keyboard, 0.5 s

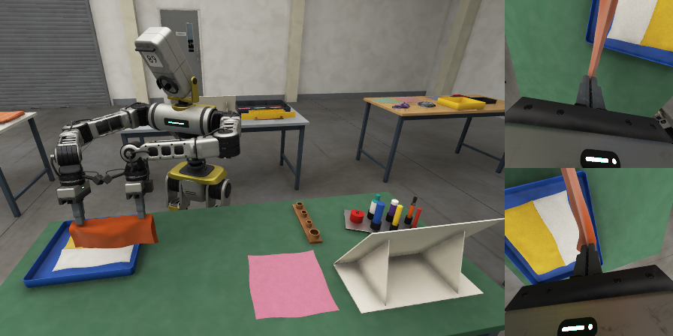R -539 540 705, 4 97 -23, 17 -23 -96, 2. L -356 539 737, 4 97 -23, -17 23 96, 2. Base. Camera 738, 0 44 90, 100 -1 0

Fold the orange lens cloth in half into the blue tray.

R> a62 s22 k3 l1 x2 L> a62 r1 s22 k4 x2
